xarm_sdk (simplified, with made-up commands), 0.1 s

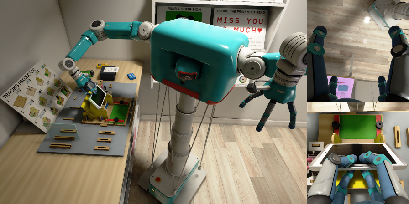R 327 -454 181, -31 46 -83, 92 -8 -39, 7, tips 0 -11 121, 12 0 122, 0 10 122, -10 0 122. L 265 391 464, 0 0 -100, 0 -100 0, 126, tips 0 73 123, 73 0 123, 0 -73 123, -73 0 123. Base. Camera 829 377 862, -61 -47 -63, -62 78 2
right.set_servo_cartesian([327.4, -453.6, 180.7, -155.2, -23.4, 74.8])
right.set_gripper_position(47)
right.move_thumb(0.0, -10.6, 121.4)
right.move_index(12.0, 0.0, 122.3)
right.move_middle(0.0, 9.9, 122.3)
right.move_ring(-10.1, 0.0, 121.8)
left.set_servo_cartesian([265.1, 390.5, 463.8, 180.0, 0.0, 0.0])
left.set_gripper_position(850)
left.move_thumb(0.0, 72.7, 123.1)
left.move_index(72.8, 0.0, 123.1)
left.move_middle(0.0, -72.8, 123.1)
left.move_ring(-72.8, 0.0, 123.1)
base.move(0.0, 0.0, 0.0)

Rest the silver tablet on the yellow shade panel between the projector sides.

right.set_servo_cartesian([327.8, -453.7, 182.5, -155.1, -23.4, 74.7])
right.set_gripper_position(0)
right.move_thumb(0.0, 17.2, 98.6)
right.move_index(-27.0, 0.0, 81.3)
right.move_middle(1.0, -29.1, 81.4)
right.move_ring(27.7, 0.0, 83.8)
left.set_servo_cartesian([265.2, 390.3, 463.8, 180.0, 0.0, 0.0])
base.move(0.0, -0.1, 0.0)
